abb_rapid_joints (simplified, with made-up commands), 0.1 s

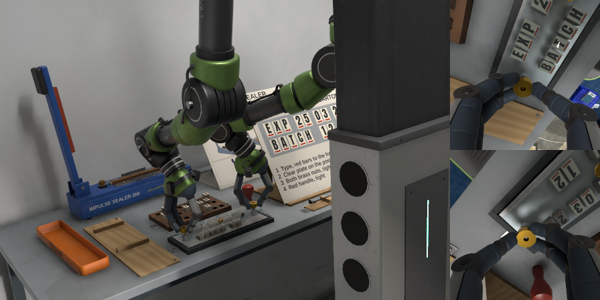R joints -33 13 57 -13 -107 -19, 403 -41 47, 2 0 -100, 61 79 1, 14, tips 0 -16 145, 12 14 146, -12 15 146. L joints -2 5 68 15 -109 22, 403 183 47, 1 0 -100, -94 -33 -1, 14, tips 0 16 145, 12 -15 146, -12 -15 146. Torso joints 841. Base. Camera -720 778 605, 80 -53 -28, -57 -82 -9
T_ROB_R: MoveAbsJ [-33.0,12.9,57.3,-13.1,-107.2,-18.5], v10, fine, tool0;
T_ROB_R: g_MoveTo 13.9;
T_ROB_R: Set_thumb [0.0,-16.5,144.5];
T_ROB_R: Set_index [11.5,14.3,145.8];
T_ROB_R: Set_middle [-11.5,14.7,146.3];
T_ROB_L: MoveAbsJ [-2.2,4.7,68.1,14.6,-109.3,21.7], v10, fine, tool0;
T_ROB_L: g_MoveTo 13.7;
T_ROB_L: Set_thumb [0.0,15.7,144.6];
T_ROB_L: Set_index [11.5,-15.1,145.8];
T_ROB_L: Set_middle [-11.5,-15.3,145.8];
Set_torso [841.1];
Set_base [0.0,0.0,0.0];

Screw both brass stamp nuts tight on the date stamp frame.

T_ROB_R: MoveAbsJ [-26.6,13.5,56.6,9.7,-108.5,14.2], v1000, fine, tool0;
T_ROB_R: g_MoveTo 0.0;
T_ROB_R: Set_thumb [0.0,-4.8,139.8];
T_ROB_R: Set_index [11.5,7.4,143.7];
T_ROB_R: Set_middle [-11.5,5.9,143.0];
T_ROB_L: MoveAbsJ [-9.3,6.0,66.6,-8.2,-111.7,-12.3], v1000, fine, tool0;
T_ROB_L: g_MoveTo 0.3;
T_ROB_L: Set_thumb [0.0,3.7,139.7];
T_ROB_L: Set_index [11.5,-8.2,143.1];
T_ROB_L: Set_middle [-11.5,-8.1,143.4];
Set_base [0.2,0.0,0.0];
